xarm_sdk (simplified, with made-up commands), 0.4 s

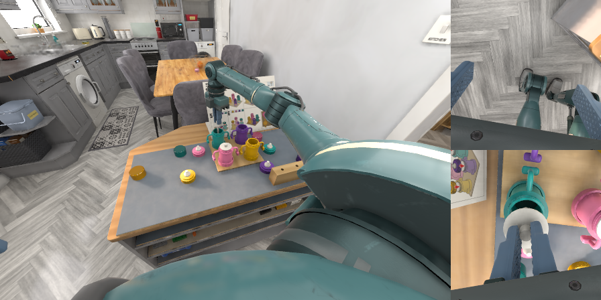R 592 -399 161, 0 0 -100, -100 1 0, 12. L 419 278 199, -1 1 -100, 11 -99 -1, 110. Base. Head -38 41. Camera 95 -53 512, 59 -47 -66, -62 -78 0
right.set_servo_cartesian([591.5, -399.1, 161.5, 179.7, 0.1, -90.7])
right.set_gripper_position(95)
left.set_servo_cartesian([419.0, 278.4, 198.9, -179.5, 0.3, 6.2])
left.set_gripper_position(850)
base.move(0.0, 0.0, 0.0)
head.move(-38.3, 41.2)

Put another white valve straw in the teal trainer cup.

right.set_servo_cartesian([590.7, -399.3, 149.0, 179.9, 0.1, -90.7])
right.set_gripper_position(3)
left.set_servo_cartesian([418.9, 278.5, 198.9, -179.6, 0.3, 6.2])
base.move(-0.1, 0.2, 0.0)
head.move(-38.1, 41.1)
